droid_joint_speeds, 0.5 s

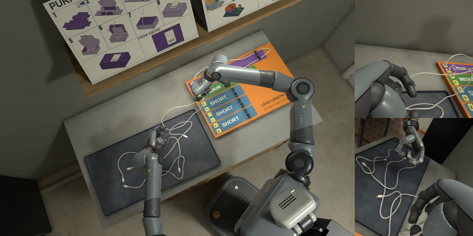R joints 77 78 -74 88 130 -62 -43, 601 -266 189, -13 8 -99, 46 89 1, 0, tips 15 34 107, 24 50 109, 6 45 64, -14 43 56. L joints 65 49 -64 90 105 -41 38, 619 -22 147, -40 -66 -64, -91 39 17, 9, tips 17 -28 107, 26 -64 109, 6 -44 75, -13 -40 66. Torso joints 648. Base. Camera 325 154 1508, 22 -19 -96, -78 -62 -5

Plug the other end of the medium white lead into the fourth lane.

[-0.58, -0.14, 0.81, 0.04, -0.43, -0.24, 0.20, 0.99, 0.000, 0.000, 0.000, 0.000, 0.000, 0.000, 0.000, 0.000, 0.000, 0.000, 0.000, 0.000, 0.00, 0.00, 0.00, 0.00, 0.00, 0.00, 0.00, 0.90, 0.000, 0.000, 0.000, 0.000, 0.000, 0.000, 0.000, 0.000, 0.000, 0.000, 0.000, 0.000, -0.001, 0.000, 0.000, 0.000]
